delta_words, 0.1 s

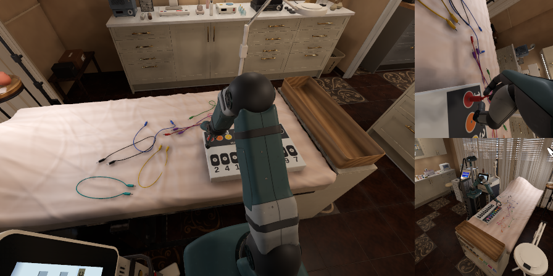R 22 716 651, 31 91 29, -67 -1 74, 9, tips 18 30 106, 18 65 108, 6 43 76. Base. Head -12 49. Camera 798, 0 75 66, 100 0 0

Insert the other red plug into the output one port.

R near 1 tipnear 4 cw 6 tipleft 4 open 1t500500500i500500500m500501501 B500500500
